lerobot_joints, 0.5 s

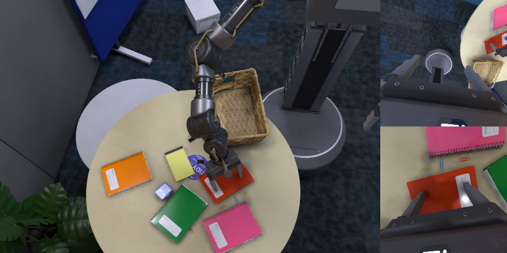R joints 44 41 -51 64 -58 -18 -130, 601 -365 768, 30 25 -92, 64 -77 0, 94. L joints 130 -3 -130 94 -46 38 -173, 519 34 1133, 0 0 -100, 0 -100 0, 110. Torso joints 799. Camera 972 -365 1879, -45 -14 -88, -17 98 -6
{"right_j1.pos": 43.5, "right_j2.pos": 40.7, "right_j3.pos": -50.6, "right_j4.pos": 64.2, "right_j5.pos": -57.9, "right_j6.pos": -18.2, "right_j7.pos": -130.5, "right_grip.pos": 85, "left_j1.pos": 130.4, "left_j2.pos": -2.6, "left_j3.pos": -129.8, "left_j4.pos": 94.2, "left_j5.pos": -45.6, "left_j6.pos": 37.5, "left_j7.pos": -172.8, "left_grip.pos": 100, "t1.pos": 799.4}

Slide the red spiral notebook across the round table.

{"right_j1.pos": 41.8, "right_j2.pos": 40.6, "right_j3.pos": -50.2, "right_j4.pos": 66.5, "right_j5.pos": -56.8, "right_j6.pos": -20.2, "right_j7.pos": -127.6, "right_grip.pos": 85, "left_j1.pos": 130.4, "left_j2.pos": -2.6, "left_j3.pos": -129.8, "left_j4.pos": 94.1, "left_j5.pos": -45.6, "left_j6.pos": 37.6, "left_j7.pos": -172.8, "left_grip.pos": 100, "t1.pos": 799.1}
